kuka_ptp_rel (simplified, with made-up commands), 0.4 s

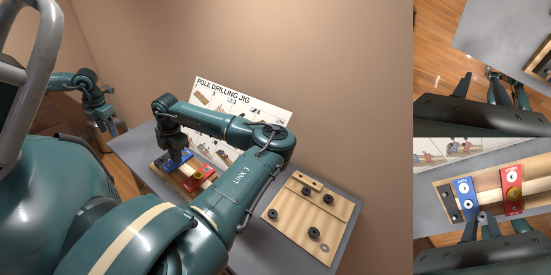R joints 86 15 -90 102 -94 90 -78, 388 9 115, 0 -1 -100, -25 -97 1, 21. L joints 100 73 -100 124 -88 89 -130, 364 305 143, -1 0 -100, 1 -100 0, 47. Torso joints 410. Base. Camera 35 -318 618, 65 37 -66, 48 -88 -2

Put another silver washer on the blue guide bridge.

R: PTP_REL {A1 -1.36, A2 -5.15, A3 -1.25, A4 -3.71, A5 -1.66, A6 -1.17, A7 1.81}
R: GRIP(0.2)
